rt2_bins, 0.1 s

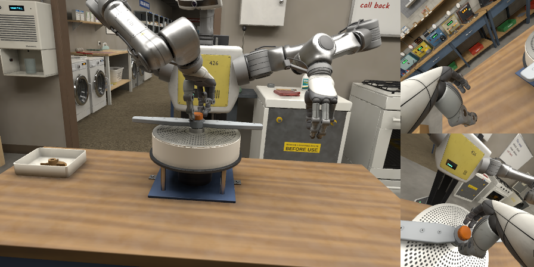R 553 5 1034, 0 2 -100, -89 46 0, 46, tips 14 20 134, 26 82 136, 7 81 136, -11 44 69. L 581 326 1015, 0 0 -100, -100 0 0, 58, tips 13 -14 134, 25 -88 136, 7 -88 136, -11 -43 71. Base. Camera 1382 57 1245, -95 -5 -31, -6 100 4

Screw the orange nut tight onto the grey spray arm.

0 128 128 128 128 128 169 143 128 128 128 128 128 128 128 128 128 128 128 128 128 128 128 128 128 128 114 128 128 128 128 128 128 128 128 128 128 128 128 128 128 128
